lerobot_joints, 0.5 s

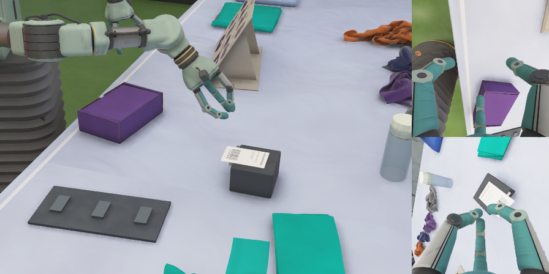R joints 107 49 -111 72 -127 64 34, 721 -457 1009, 64 -23 -73, -69 25 -68, 14, tips 0 -4 147, 19 11 147, -16 10 147. L joints 104 34 -95 122 -121 103 66, 441 117 959, 17 0 -99, 97 18 17, 99, tips 0 58 147, 50 -29 147, -50 -29 147. Torso joints 308. Base. Camera 548 -1679 1656, 8 86 -51, 100 -8 3
{"right_j1.pos": 107.0, "right_j2.pos": 48.6, "right_j3.pos": -111.1, "right_j4.pos": 71.7, "right_j5.pos": -127.0, "right_j6.pos": 64.5, "right_j7.pos": 34.3, "right_grip.pos": 10, "right_thumb_x.pos": 0.0, "right_thumb_y.pos": -4.0, "right_thumb_z.pos": 146.7, "right_index_x.pos": 19.2, "right_index_y.pos": 11.2, "right_index_z.pos": 147.0, "right_middle_x.pos": -16.3, "right_middle_y.pos": 9.5, "right_middle_z.pos": 146.6, "left_j1.pos": 104.0, "left_j2.pos": 33.7, "left_j3.pos": -95.2, "left_j4.pos": 121.7, "left_j5.pos": -121.0, "left_j6.pos": 103.1, "left_j7.pos": 65.7, "left_grip.pos": 70, "left_thumb_x.pos": 0.0, "left_thumb_y.pos": 58.2, "left_thumb_z.pos": 147.0, "left_index_x.pos": 49.7, "left_index_y.pos": -28.6, "left_index_z.pos": 146.9, "left_middle_x.pos": -49.8, "left_middle_y.pos": -29.0, "left_middle_z.pos": 146.8, "t1.pos": 307.5, "forward.pos": 0.0, "left.pos": 0.0, "turn_left.pos": 0.0}

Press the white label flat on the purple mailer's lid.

{"right_j1.pos": 107.2, "right_j2.pos": 48.8, "right_j3.pos": -111.1, "right_j4.pos": 72.2, "right_j5.pos": -127.2, "right_j6.pos": 64.6, "right_j7.pos": 34.6, "right_grip.pos": 2, "right_thumb_x.pos": 0.0, "right_thumb_y.pos": -4.0, "right_thumb_z.pos": 146.3, "right_index_x.pos": 10.0, "right_index_y.pos": 5.7, "right_index_z.pos": 146.9, "right_middle_x.pos": -9.2, "right_middle_y.pos": 5.0, "right_middle_z.pos": 146.6, "left_j1.pos": 104.0, "left_j2.pos": 33.7, "left_j3.pos": -95.2, "left_j4.pos": 121.8, "left_j5.pos": -121.1, "left_j6.pos": 103.2, "left_j7.pos": 65.8, "left_grip.pos": 70, "left_thumb_x.pos": 0.0, "left_thumb_y.pos": 58.1, "left_thumb_z.pos": 147.1, "left_index_x.pos": 50.5, "left_index_y.pos": -28.4, "left_index_z.pos": 146.9, "left_middle_x.pos": -50.1, "left_middle_y.pos": -29.1, "left_middle_z.pos": 146.8, "t1.pos": 307.6, "forward.pos": 0.0, "left.pos": 0.0, "turn_left.pos": 0.0}
